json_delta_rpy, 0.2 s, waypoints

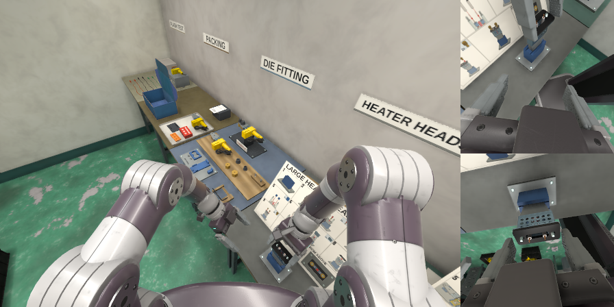R 262 -165 149, -18 28 -94, -81 -58 -2, 79. L 317 -32 151, -29 -63 -72, -91 42 0, 94. Base. Camera 24 1 828, 73 1 -69, 1 -100 0

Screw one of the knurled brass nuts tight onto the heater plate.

{"right": {"position": {"x": 0.1, "y": -0.4, "z": 1.2}, "grip": 0.91}, "left": {"position": {"x": -0.1, "y": 0.0, "z": 0.1}}, "base": {"forward": 0.0, "left": 0.2, "turn_left": 0.0}}
